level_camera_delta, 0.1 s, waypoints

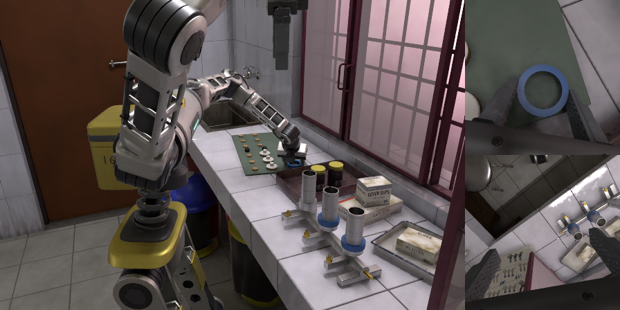R 81 110 689, 0 100 0, 6 0 100, 110. L 229 655 1402, 19 82 53, 94 0 -33, 59. Base. Camera 1506, -1 40 92, 100 4 0

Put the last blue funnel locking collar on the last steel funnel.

R499500499 L500485500500500500489 B500500500
